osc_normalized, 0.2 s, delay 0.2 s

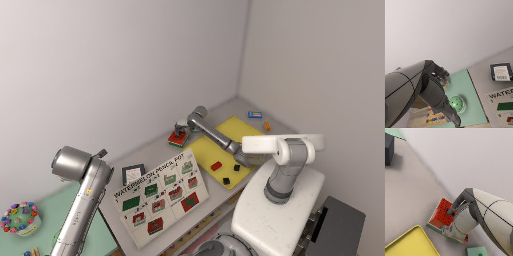R 724 -361 876, 1 1 -100, 97 24 2, 19, tips 15 27 133, 16 75 135, 7 49 68, -11 47 60. L 606 297 1239, 0 0 -100, -100 0 0, 104, tips 9 10 133, 25 -112 135, 6 -113 135, -11 -113 131. Base. Camera 17 417 1913, 46 -57 -68, -79 -62 -1

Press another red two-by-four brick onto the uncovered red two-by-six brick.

[-0.083, -0.070, 0.107, -0.001, 0.001, -0.144, 0.51, 0.000, -0.016, 0.003, 0.000, 0.013, 0.003, 0.000, -0.011, 0.042, 0.000, -0.016, 0.040, 0.000, 0.000, 0.000, 0.000, 0.000, 0.000, -1.00, 0.000, 0.000, 0.000, 0.000, 0.000, 0.000, 0.000, 0.000, 0.000, 0.000, 0.000, 0.000, 0.000, 0.000, 0.000]
